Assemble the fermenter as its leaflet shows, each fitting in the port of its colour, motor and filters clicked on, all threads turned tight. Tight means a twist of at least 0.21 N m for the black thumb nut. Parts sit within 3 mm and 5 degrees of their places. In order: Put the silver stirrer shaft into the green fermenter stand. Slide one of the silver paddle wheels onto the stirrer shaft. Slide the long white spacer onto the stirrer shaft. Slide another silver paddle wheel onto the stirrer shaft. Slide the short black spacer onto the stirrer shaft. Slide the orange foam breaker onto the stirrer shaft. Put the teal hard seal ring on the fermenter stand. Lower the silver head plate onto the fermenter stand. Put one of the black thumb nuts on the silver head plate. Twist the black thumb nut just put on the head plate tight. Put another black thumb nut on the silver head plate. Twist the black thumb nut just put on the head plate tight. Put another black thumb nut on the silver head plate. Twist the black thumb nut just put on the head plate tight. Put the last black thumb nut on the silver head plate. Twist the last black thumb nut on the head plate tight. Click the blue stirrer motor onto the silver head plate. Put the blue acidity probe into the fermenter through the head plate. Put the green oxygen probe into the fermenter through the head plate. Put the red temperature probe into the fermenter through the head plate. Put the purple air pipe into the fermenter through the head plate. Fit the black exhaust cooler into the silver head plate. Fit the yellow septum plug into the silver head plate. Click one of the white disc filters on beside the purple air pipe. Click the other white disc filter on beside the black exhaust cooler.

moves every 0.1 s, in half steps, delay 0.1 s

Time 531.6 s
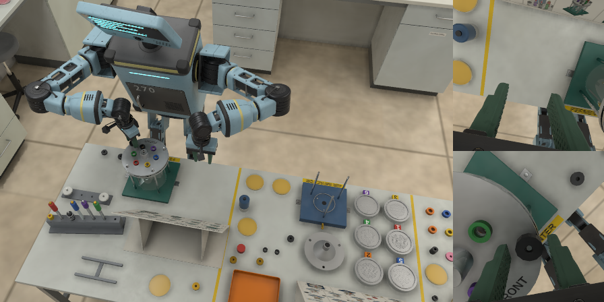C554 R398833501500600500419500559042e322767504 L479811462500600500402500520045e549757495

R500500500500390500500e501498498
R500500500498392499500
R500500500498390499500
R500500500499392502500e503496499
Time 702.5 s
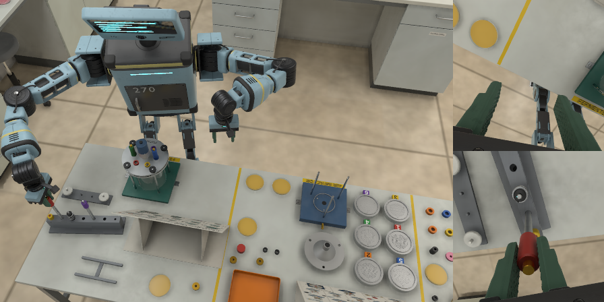C554 R329827426500600500492500400020e304765499 L499804482500600500400500492060e557758532

R514400509500496500500e502456505
R533412520500488500500
R553434534500478500500
R570454544502472501500
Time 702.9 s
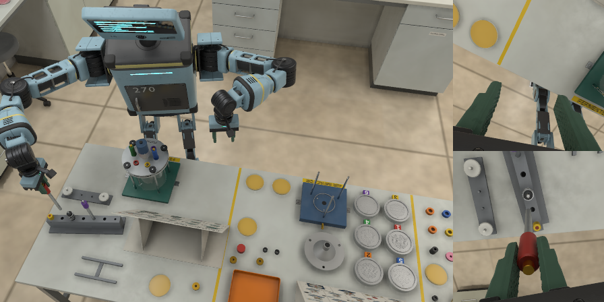C554 R336808431500600499501499400020e303757501 L499804482500600500400500492060e557758532

R580462551501470498500
R585468554501468498500
R583470555501468498500e511478496
R585470554500466500500e517474492
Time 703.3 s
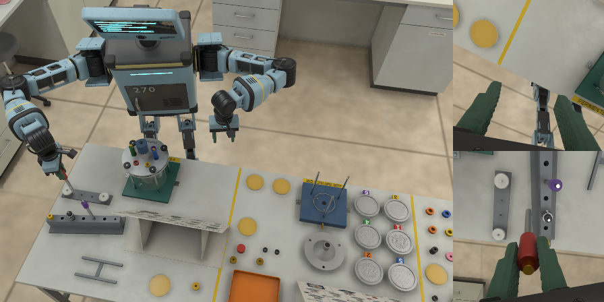C554 R353801442500600500525500403020e304754501 L499804482500600500400500492060e557758532

R585470554500466500500e520476490
R583470553503468499500
R581470554503468499500
R583470555501468498500
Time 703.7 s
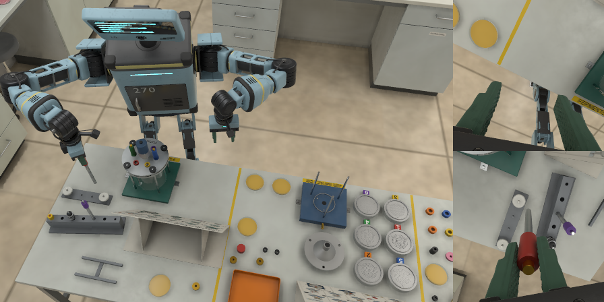C554 R369795453500600500545500411020e308750499 L499804482500600500400500492060e557758532

R584470556500468500500
R583474553500468500500e542472482
R585478554501466498500e550474479
R583488553501468498500e550480479
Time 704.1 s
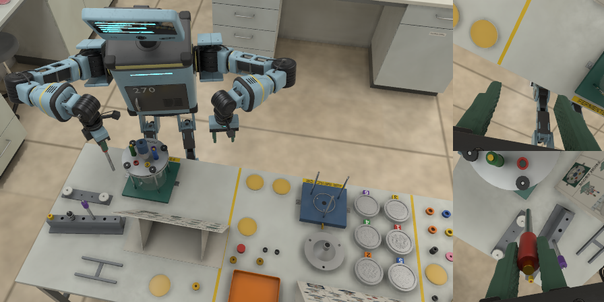C554 R387789464500600500566500425020e316745495 L499804482500600500400500492060e557758532

R576500549500470500500e550486479
R561504540500476500500e542492482
R544504530501484498500e530496488
R522502515501492498500
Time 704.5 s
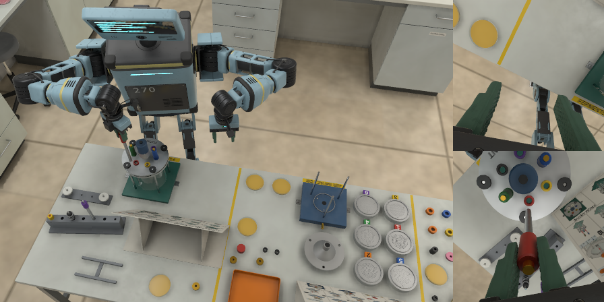C554 R403789475500600500580500441020e328741490 L499805482500600500400500492060e557758532

hold
hold
hold
R500498500
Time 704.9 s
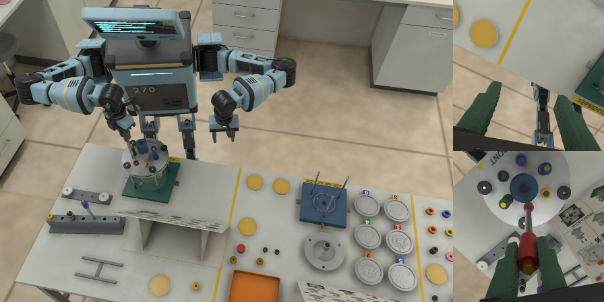C554 R404789475500600500581500442020e329741490 L499804482500600500400500492060e557758532

hold
R500498500
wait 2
R504512502
R506526505499500502500
R505528504
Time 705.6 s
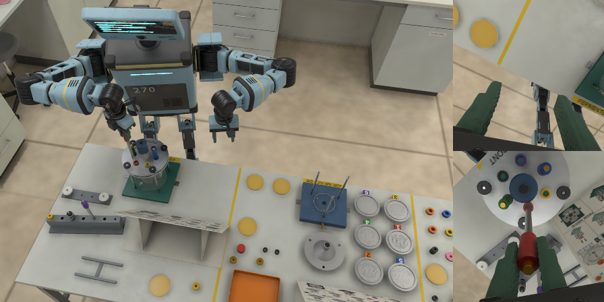C554 R404791475500600500581500441020e329742489 L499804482500600500400500492060e557758532

R502522501
R500524500
R500532500
R500548500e499518493
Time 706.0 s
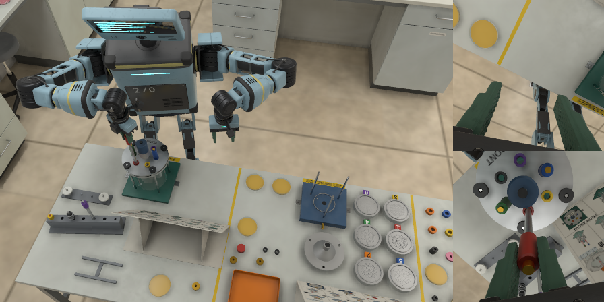C554 R405796476499600499581500442020e329744488 L499804482500600500400500492060e557758532

R498564499e500526491
R500570500e498530490
R500570500e500530491
R499572502
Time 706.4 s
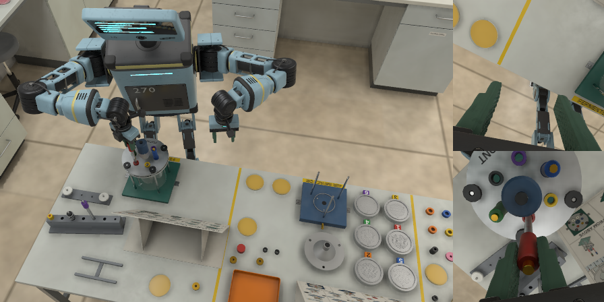C554 R405808476499600499581500441020e329749487 L499804482500600500400500492060e557758532

R499568502
R500562500
R500552500
R500536500
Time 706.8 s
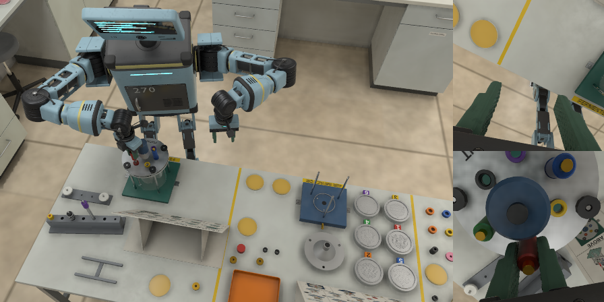C554 R405824476500600500581500441020e329757484 L499804482500600500400500492060e557758532

R500524500
R500512500
hold
hold
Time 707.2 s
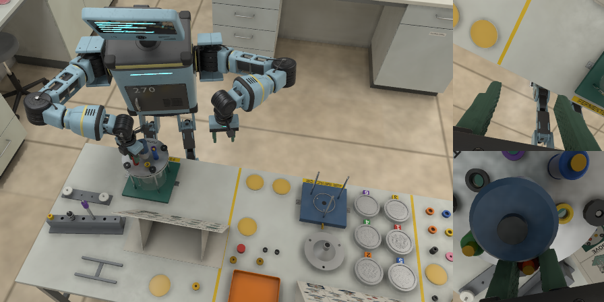C554 R405829476499600499581500442020e330760484 L499804482500600500400500492060e557758532

R500504500500500500512
hold
hold
hold
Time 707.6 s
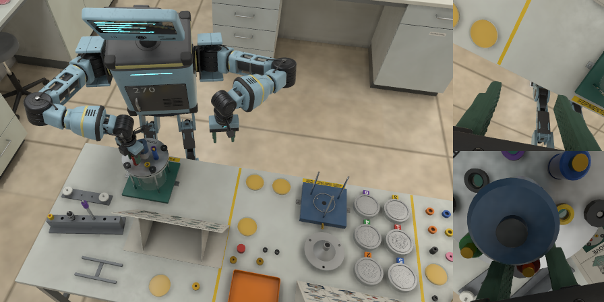C554 R405830476499600499581500442032e330761484 L499804482500600500400500492060e557758532

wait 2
R498472499e500478504
R497444496
R485434484
R471444468503498499506
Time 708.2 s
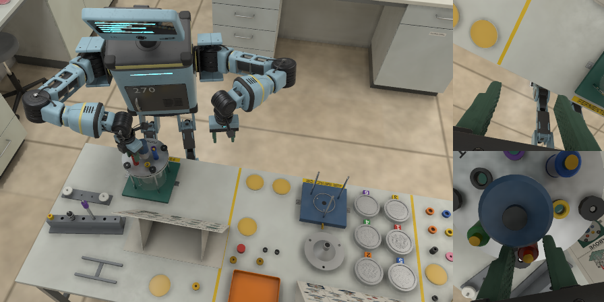C554 R404822475500600499581500442032e328755485 L499804482500600500400500492060e557758532

R451470444
R437502428500498500500
R430516423e462516515
R430516423e469512514
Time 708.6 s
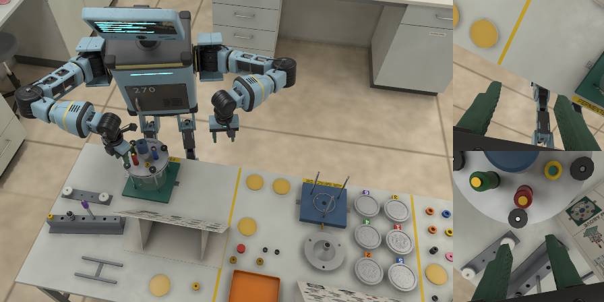C554 R393817462500600500582500443038e320757489 L499804482500600500400500492060e557758532

R430516423500498500500e474514512
R430516423
R430518423497498501500
R432518424497498501500
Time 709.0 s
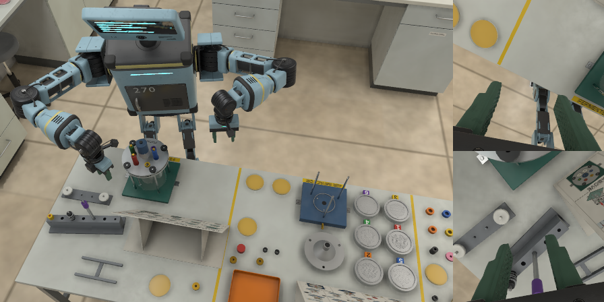C554 R378821445501600501583500444038e316761491 L499804482500600500400500492060e557758532

R433516426499498502500
R438514431499498502500
R451512446e507506494
R467508462e507500494
